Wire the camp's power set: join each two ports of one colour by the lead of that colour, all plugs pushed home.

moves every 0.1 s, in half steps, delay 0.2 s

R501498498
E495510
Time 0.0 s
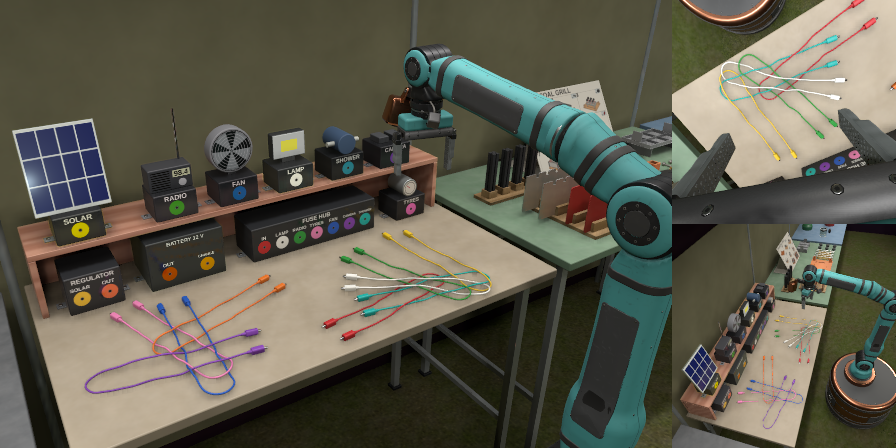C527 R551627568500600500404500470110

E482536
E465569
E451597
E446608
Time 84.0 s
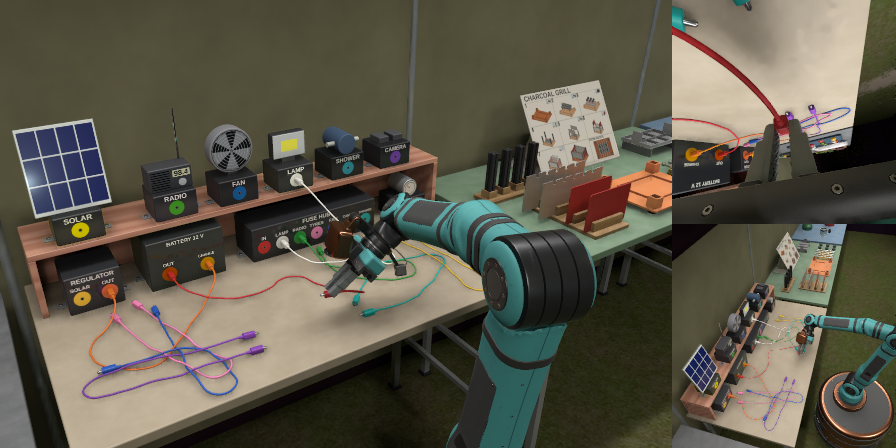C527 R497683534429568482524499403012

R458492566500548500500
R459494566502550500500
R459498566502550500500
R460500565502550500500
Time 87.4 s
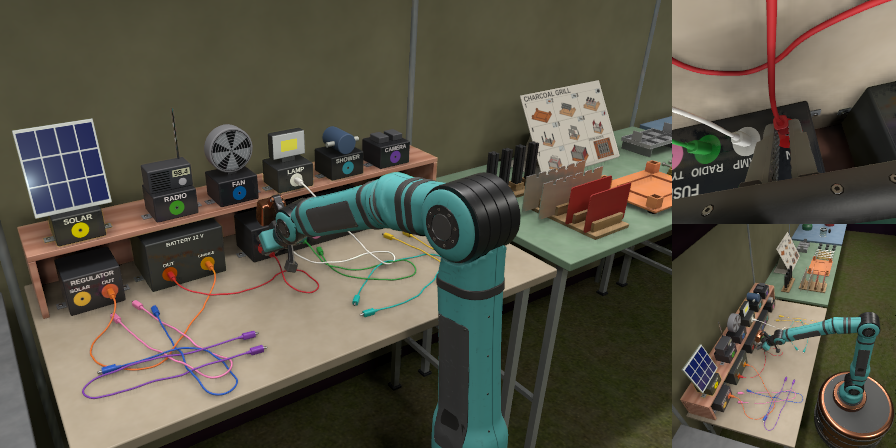C527 R457694597461568562415500447012

R487498520
R487498520502500501500
R485500524503500502500
R483502527507500504500
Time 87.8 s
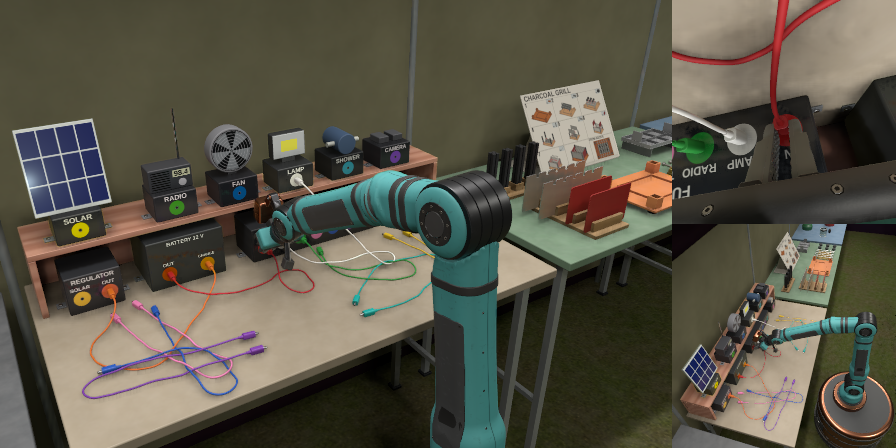C527 R456694600462568562415500447012

R484502526
R485502524509500505500
hold
R486502522
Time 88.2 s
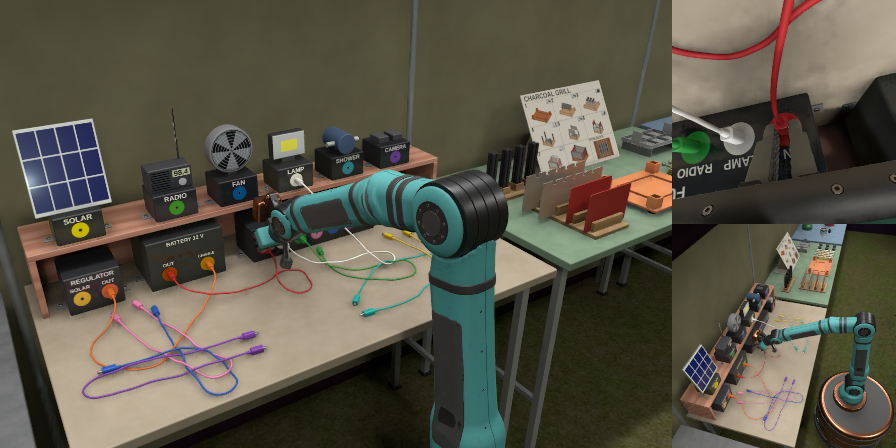C527 R455694601462568563415500447012

R492500514504500505500
R497498505501500503500
R500498500
R504496498500500500500
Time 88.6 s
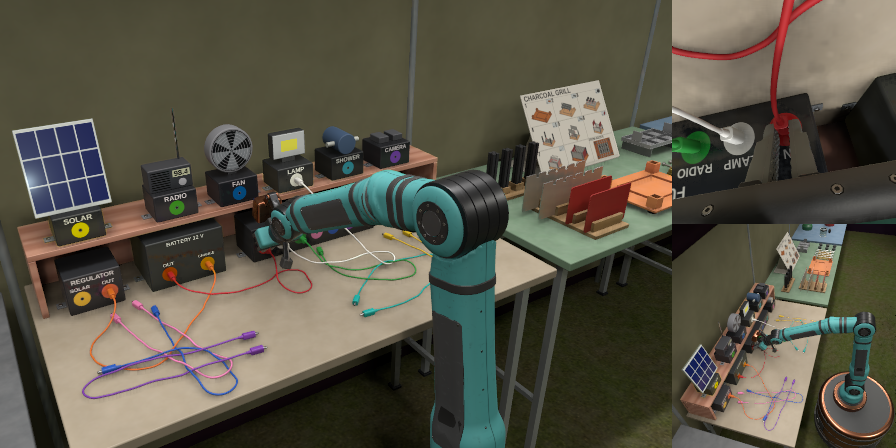C527 R455694601462568562415500448012

R502496497
hold
hold
hold
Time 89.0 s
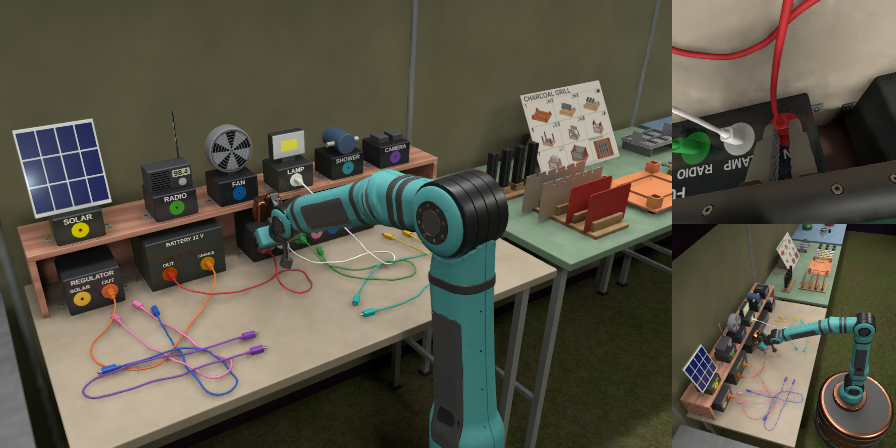C527 R455694601462568562415500448012

hold
R502496497500500500516
hold
hold
hold
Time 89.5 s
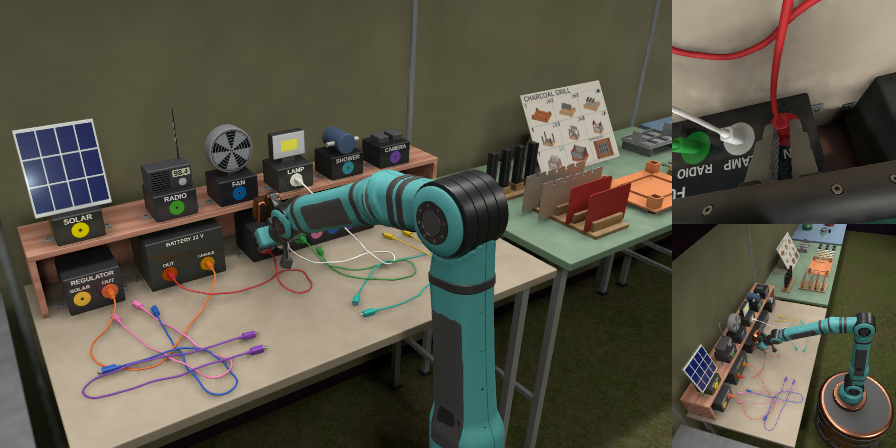C527 R455694601462568562415500448028

R504496498
R509488489
R517478475
R534460460
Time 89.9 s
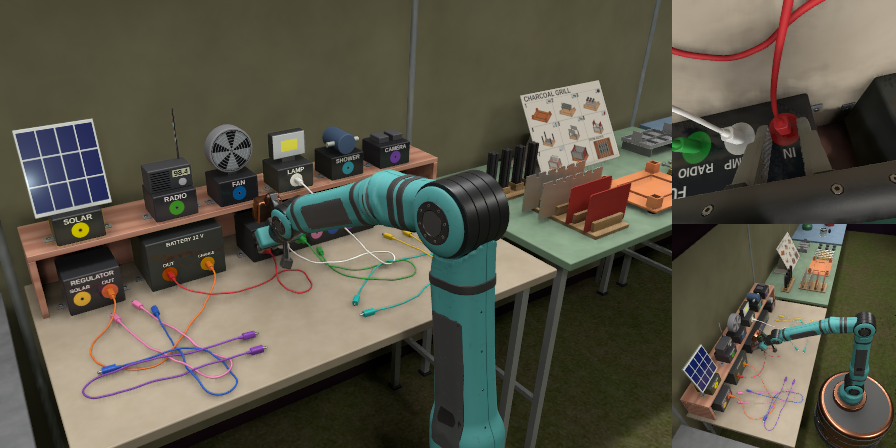C527 R456694600462568562415500448028

R553446453500504500506
R580440469500510500500
R600440493500518500500
R620452522500524500500
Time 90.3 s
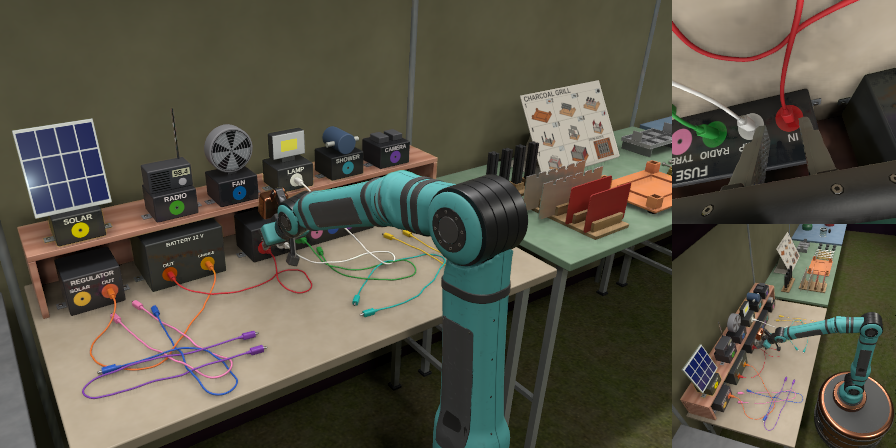C527 R463686594463568563414500449034

R626470540500528500500
R620500550500528500500
R606526553500526500500
R571540544501518498500
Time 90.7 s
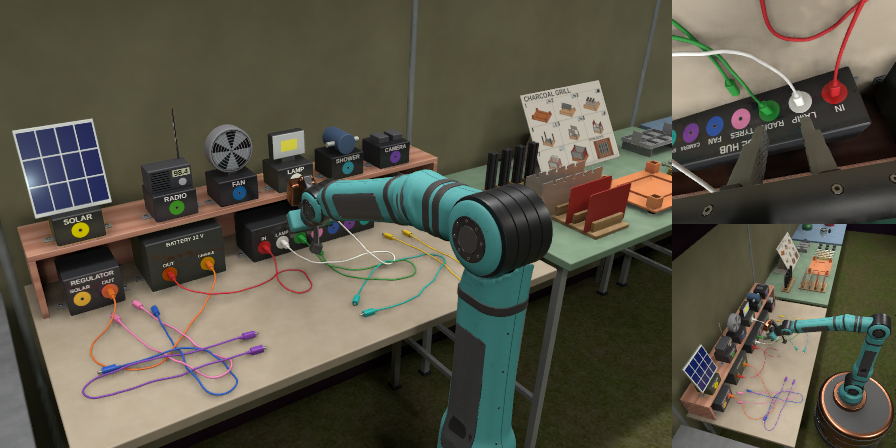C527 R483681599472568568407499462034

R538542531501510498500
R513530517
R504514508500502500500
hold
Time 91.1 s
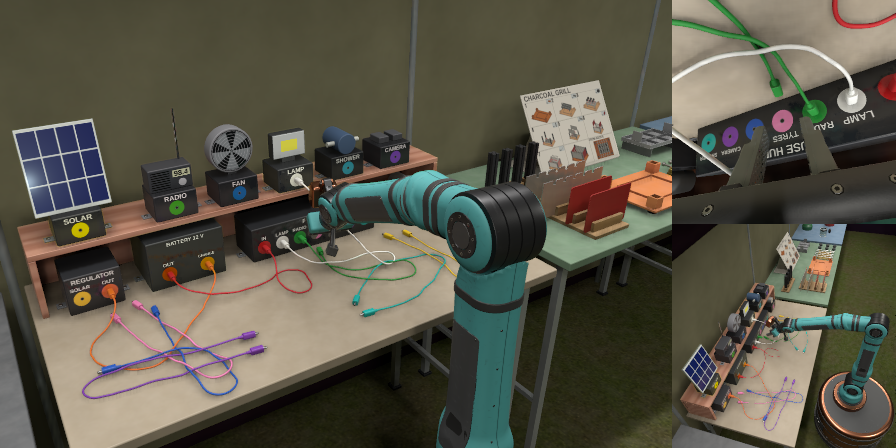C527 R492688606478568570405500470034

hold
hold
R499504504
R496514511
R492530525502500501500
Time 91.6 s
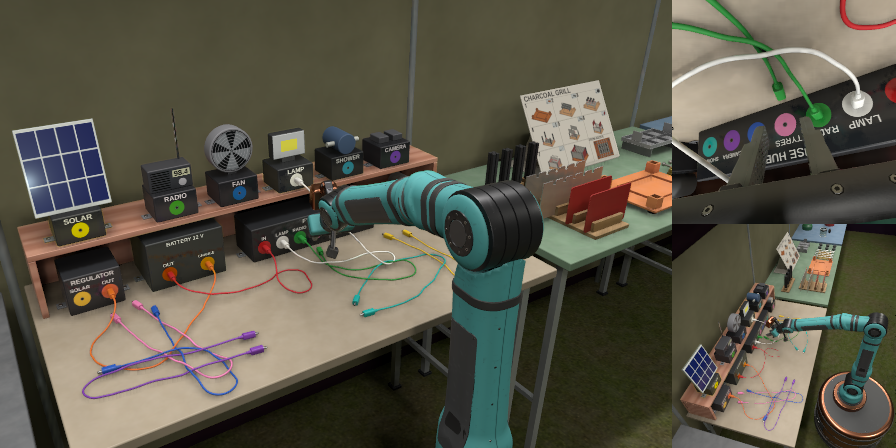C527 R492688606478568570405500470034

R489544534
R489554534504500501500
R492554527
R495544515
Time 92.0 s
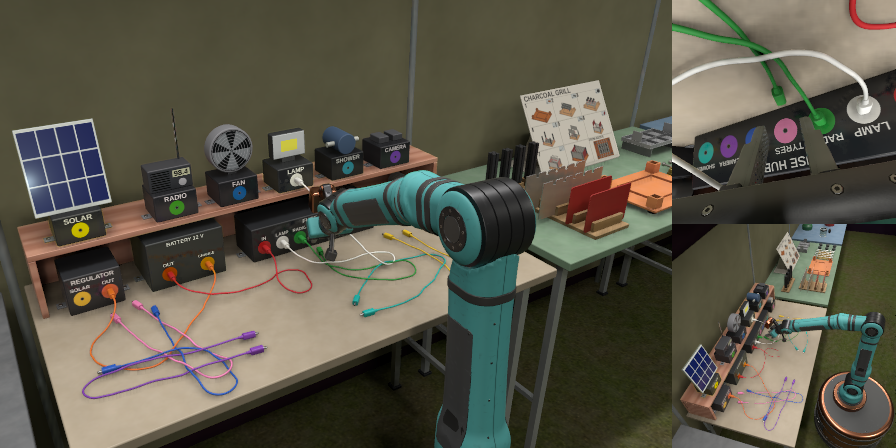C527 R491695611478568570405500470034

R498532506
R502520501
hold
hold
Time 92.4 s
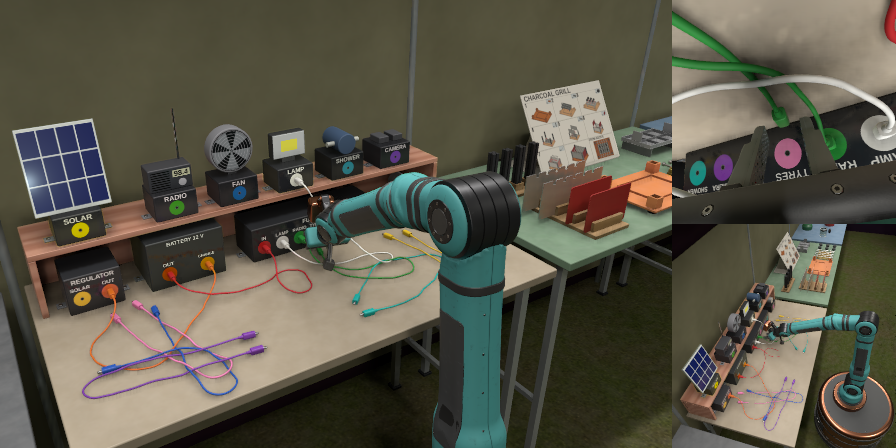C527 R490701613478567571405500470034

R501498498501500498466
hold
hold
hold
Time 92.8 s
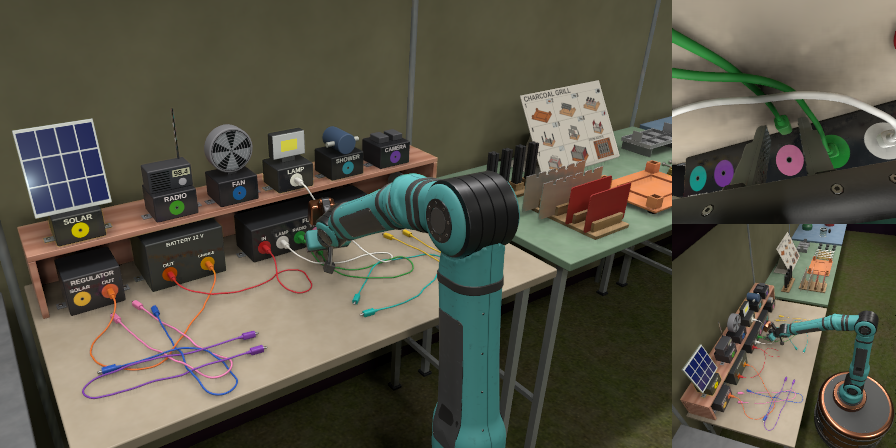C527 R490702613478567571405500470013

hold
hold
R501484498
R499466497
R494440494
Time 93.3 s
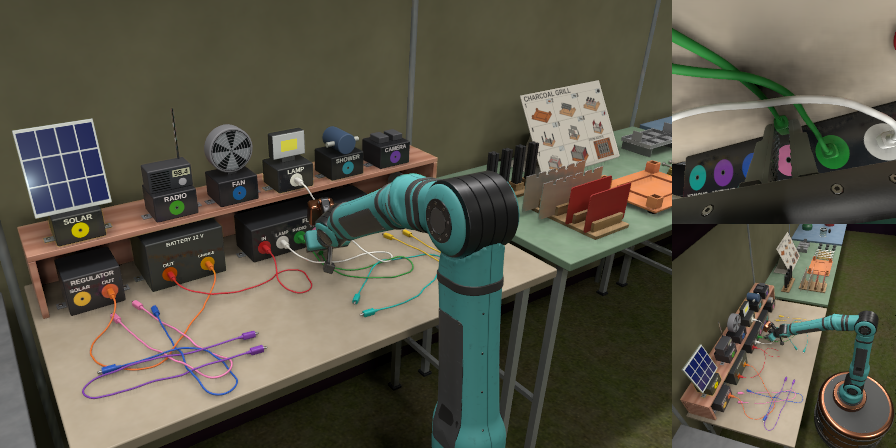C527 R490702613478567571405501470012

R483422486500498500500
R464412474500496500500
R445410462500492500500
R424418450500490500500
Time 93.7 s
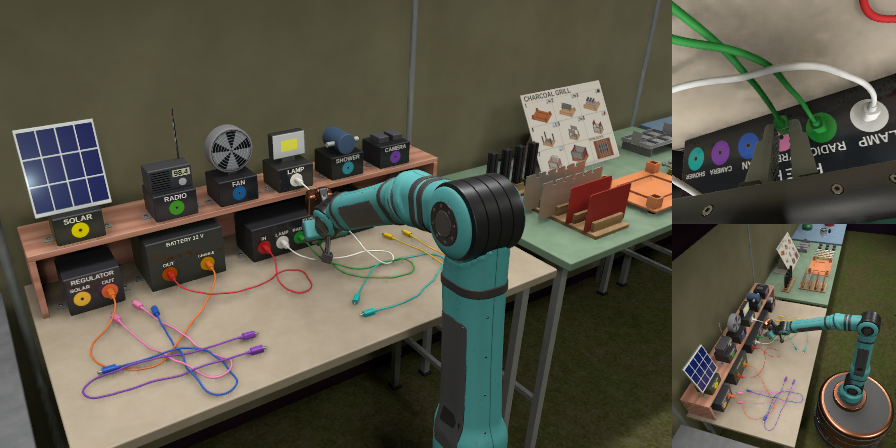C527 R486689611477567571405500469012

R409428443498488499500
R400436435497488501500
R398442430497488501500
R395446427499488502500
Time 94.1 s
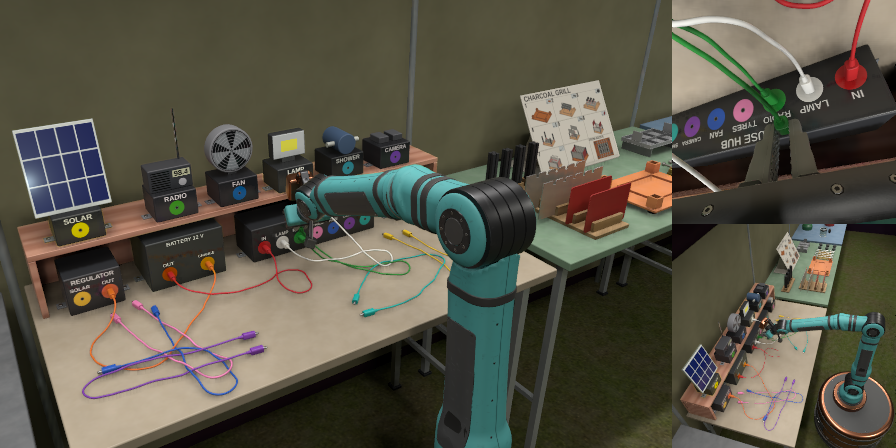C527 R471677601473568569407501463012

R395448425500488500500
R393450424500488500500
R394452424499488502500
R394456424499490502500
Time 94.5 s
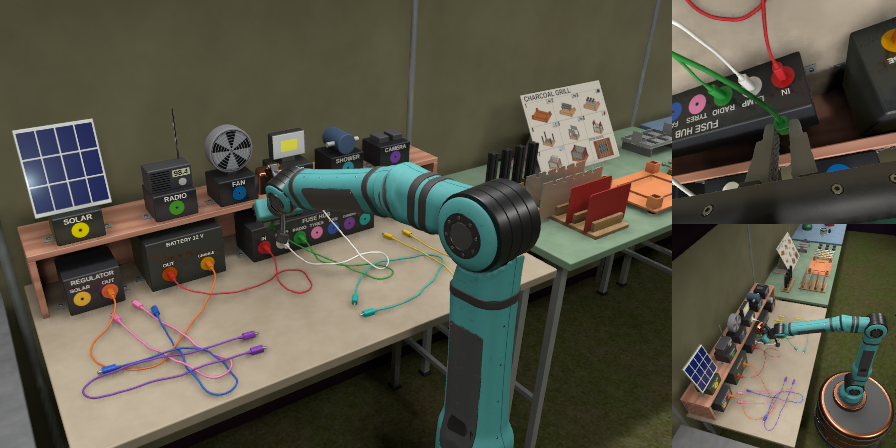C527 R453668589469568567410501457012

R394456422499490502500
R395458425498490499500
R394460431498490499500
R394464443498490499500
